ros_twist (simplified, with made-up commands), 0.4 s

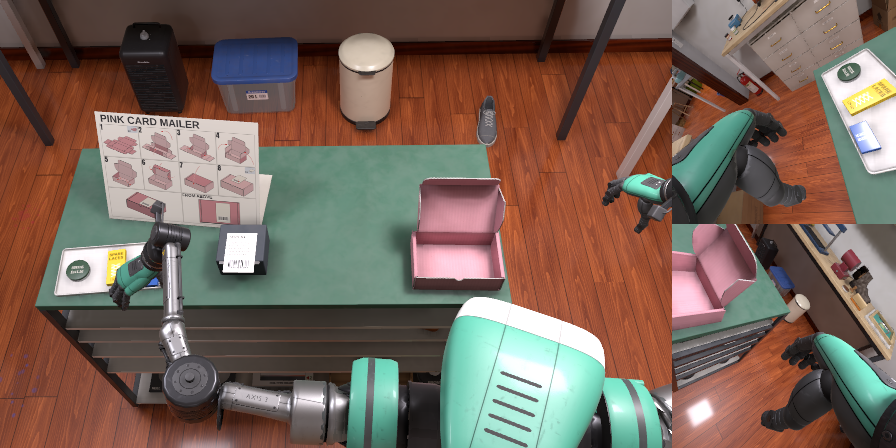R 562 -337 1082, -1 0 -100, 81 59 -1, 75, tips 15 1 124, 21 92 126, 4 92 126, -13 93 122, -28 94 108. L 341 731 997, -1 1 -100, 36 -93 -1, 72, tips 15 -3 124, 21 -90 125, 4 -90 125, -12 -91 122, -27 -92 108. Base. Camera -267 216 2237, 55 6 -83, 8 -100 -2

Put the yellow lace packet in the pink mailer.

right_twist: {linear: {x: 0.000, y: 0.000, z: 0.000}, angular: {x: 0.00, y: 0.00, z: 0.00}}
right_gripper: {position: 0.075}
right_thumb: {thumb_x: 0.000, thumb_y: 0.000, thumb_z: 0.000}
right_index: {index_x: 0.000, index_y: 0.000, index_z: 0.000}
right_middle: {middle_x: 0.000, middle_y: 0.000, middle_z: 0.000}
right_ring: {ring_x: 0.000, ring_y: 0.000, ring_z: 0.000}
right_little: {little_x: 0.000, little_y: 0.000, little_z: 0.000}
left_twist: {linear: {x: 0.000, y: 0.000, z: 0.000}, angular: {x: 0.00, y: 0.00, z: 0.00}}
left_gripper: {position: 0.096}
left_thumb: {thumb_x: 0.000, thumb_y: 0.038, thumb_z: -0.003}
left_index: {index_x: 0.007, index_y: -0.039, index_z: -0.003}
left_middle: {middle_x: 0.007, middle_y: -0.041, middle_z: 0.000}
left_ring: {ring_x: 0.007, ring_y: 0.128, ring_z: -0.133}
left_little: {little_x: 0.017, little_y: 0.137, little_z: -0.086}
cmd_vel: {linear: {x: 0.000, y: 0.000}, angular: {z: 0.000}}
